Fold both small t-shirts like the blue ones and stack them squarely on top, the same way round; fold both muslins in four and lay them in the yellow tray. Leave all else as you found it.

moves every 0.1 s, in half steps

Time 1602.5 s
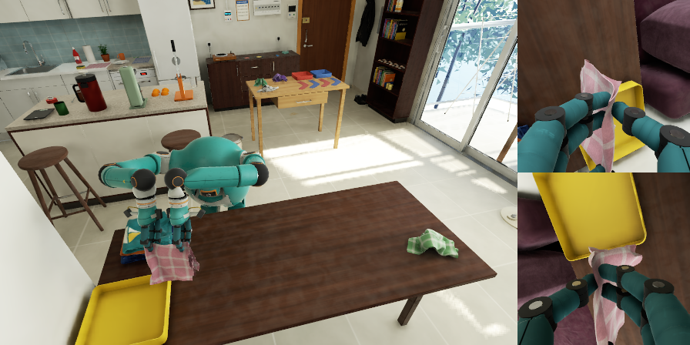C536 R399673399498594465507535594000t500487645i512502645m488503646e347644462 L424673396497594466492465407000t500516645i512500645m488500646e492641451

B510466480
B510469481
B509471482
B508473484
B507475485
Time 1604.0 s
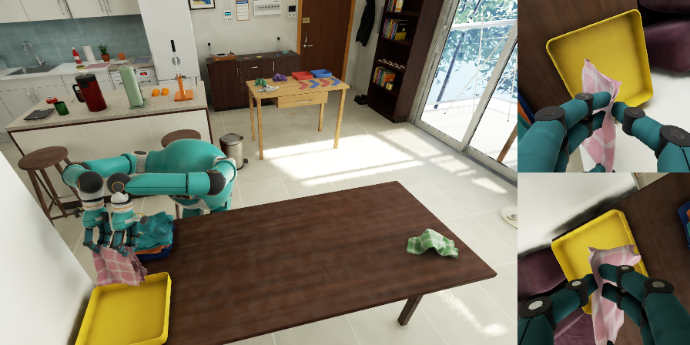C536 R356673398494594466516535592000t500487645i512502645m488502646e309644467 L381673393493594466482465408000t500516645i512500645m488500646e451641440

hold
hold
hold
hold
hold
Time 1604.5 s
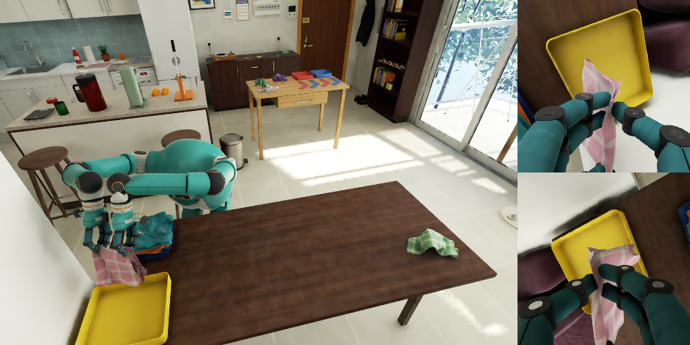C536 R356673398495594466516535592000t500487645i512502645m488502646e309644467 L381673393493594466482465408000t500516645i512500645m488500646e451641440

hold
hold
hold
hold
hold
hold
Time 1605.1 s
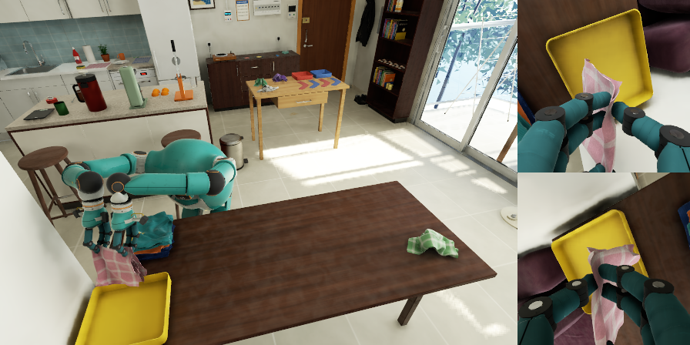C536 R356673398495594466516535592000t500487645i512502645m488502646e309644467 L381673393493594466482465408000t500516645i512500645m488500646e451641440

hold
R504504468497488501500 L508504482496486500500
R508506436493474501500 L514506462491470500500
R511510422491466500500 L515508451491464500500
R511510422490466501500 L514508453492464498500
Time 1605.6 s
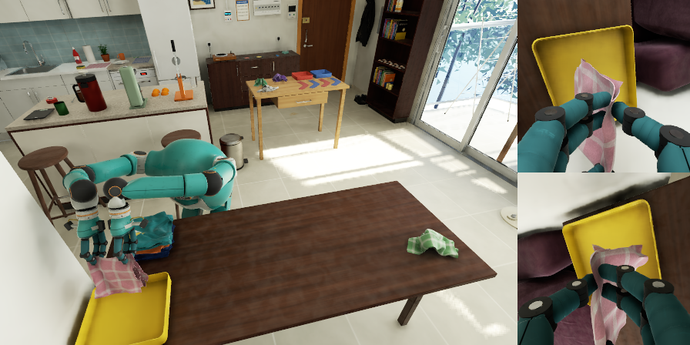C536 R359675385502592461498539592000t500487645i512502645m488502646e314646464 L383674385501592460501460408000t500516645i512500645m488500646e449641440

R510508423490466501500 L513508455492464498500
R510510423490468501500 L514510453489466499500
R510522428487480499500 L514522446488480498500
R509534434485494499500 L515536440486492497500
R507540438483500498500 L516542438484498496500
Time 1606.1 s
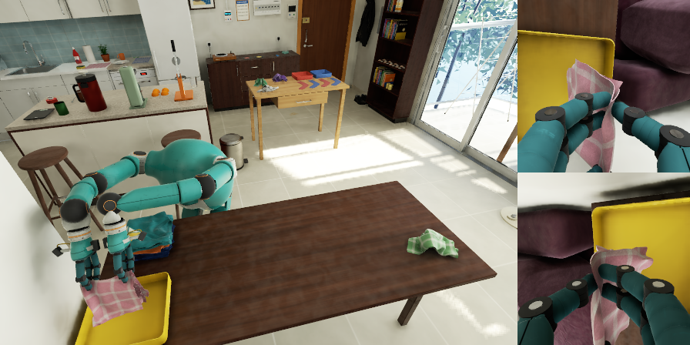C536 R363680366510587452481549585000t500487645i512502645m488502646e328652459 L386680371510587452518451415000t500516645i512500645m488500646e442645439

R509540439483502498500 L518540439483500498500
R509540439483502498500 L518540439483500498500
R509536441484502496500 L517538441486500497500
R502524462490502497500 L511526463490500497500
R499510486
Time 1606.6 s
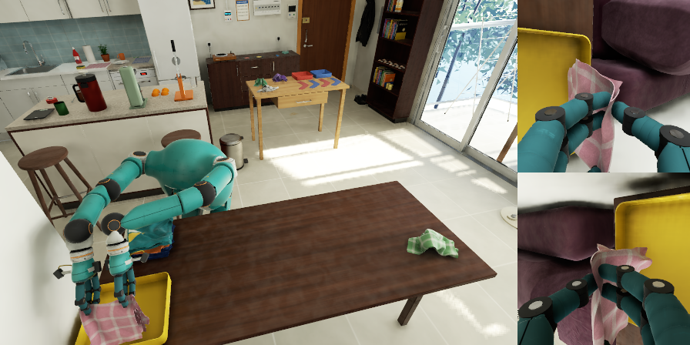C536 R365688353512581443483558579000t500487645i512502645m488502646e340659457 L389689358512581443517441421000t500516645i512500645m488500646e442651436

hold
hold
hold
hold
hold
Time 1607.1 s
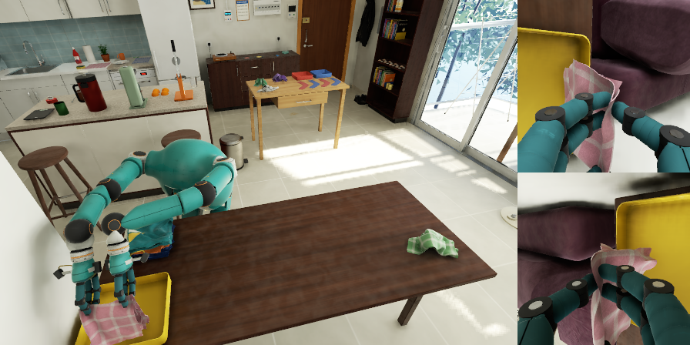C536 R365688353512581443483559579000t500487645i512502645m488502646e341659457 L389688358512581442517441421000t500516645i512500645m488500646e442651436

hold
hold
hold
hold
hold
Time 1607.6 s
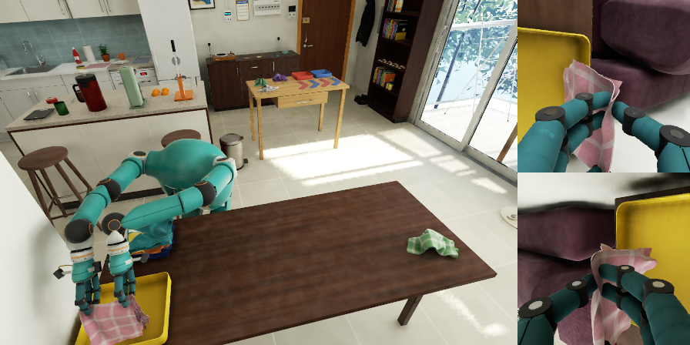C536 R365688353512581443483559579000t500487645i512502645m488502646e340659457 L389688358512581442517441421000t500516645i512500645m488500646e442651436

hold
hold
hold
hold
hold
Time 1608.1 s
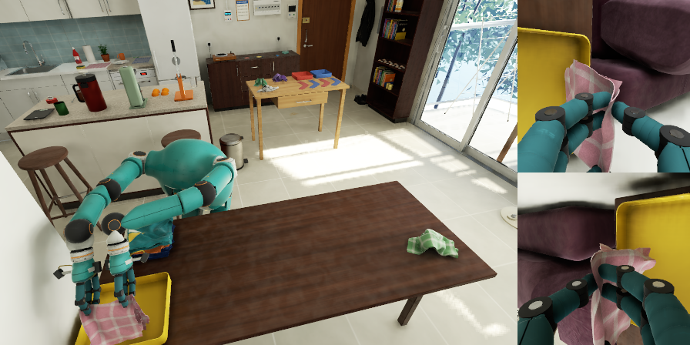C536 R365688353512581443483559579000t500487645i512502645m488502646e340659457 L389688358512581442517441421000t500516645i512500645m488500646e442651436

hold
R498506487494502499500 L505508487496500498500
R499514477489502499500 L509514475492500498500
R500520470488502498500 L509518471489500496500
R501520473490500497500e512510500 L510520474490500497500e501508498
